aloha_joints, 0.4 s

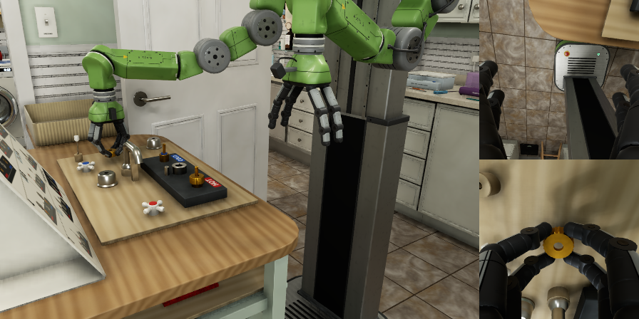R joints 20 11 41 43 142 115 -61, 545 -366 42, 0 0 -100, -100 -5 0, 11, tips 19 -15 145, 18 13 145, -18 12 145, -18 -13 145. L joints -1 -63 93 86 69 -158 160, 337 193 199, 0 0 -100, 0 -100 0, 126, tips 18 74 147, 18 -74 147, -18 -74 147, -18 74 147. Torso joints 824. Base. Camera 906 719 406, -58 -75 -34, -79 61 1
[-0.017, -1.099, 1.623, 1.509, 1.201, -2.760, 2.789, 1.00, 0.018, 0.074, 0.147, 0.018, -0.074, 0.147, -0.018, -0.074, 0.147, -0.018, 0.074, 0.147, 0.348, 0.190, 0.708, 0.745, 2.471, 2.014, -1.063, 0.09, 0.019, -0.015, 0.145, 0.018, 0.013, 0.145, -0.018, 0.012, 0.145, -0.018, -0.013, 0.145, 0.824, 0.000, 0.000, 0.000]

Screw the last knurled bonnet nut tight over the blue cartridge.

[-0.017, -1.099, 1.623, 1.509, 1.201, -2.760, 2.789, 1.00, 0.018, 0.074, 0.147, 0.018, -0.074, 0.147, -0.018, -0.074, 0.147, -0.018, 0.074, 0.147, 0.264, -0.104, 1.040, 0.864, 2.332, 2.253, -1.521, 0.00, 0.019, -0.003, 0.139, 0.018, -0.004, 0.137, -0.018, -0.005, 0.137, -0.018, 0.005, 0.136, 0.824, 0.000, 0.000, 0.000]
